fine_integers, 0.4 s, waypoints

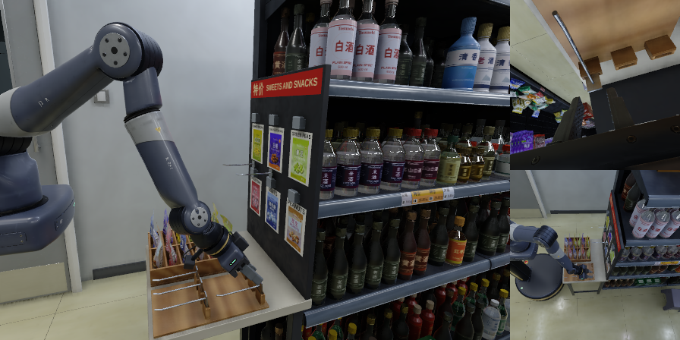R 599 -212 808, 67 0 -74, 0 100 0, 34. Camera 370 -758 1203, 37 90 -22, 93 -37 3
59881,-21218,80756,-45,24058,-4,3399

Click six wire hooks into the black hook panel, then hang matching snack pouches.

61082,-21168,77523,-149,24153,2,3400
